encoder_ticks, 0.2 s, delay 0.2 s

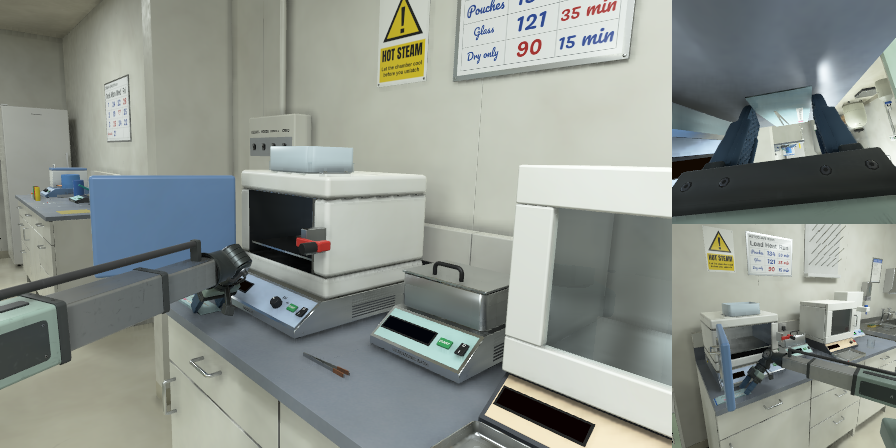R joints -69 91 184 126 43 -74 -72, 223 867 869, -52 50 -69, -70 -71 0, 59. Camera 664 -285 1276, -8 99 -15, 100 8 2
1259,3088,184,126,2540,1203,1229,59

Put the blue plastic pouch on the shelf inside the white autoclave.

1279,3113,153,96,2508,1248,1321,57
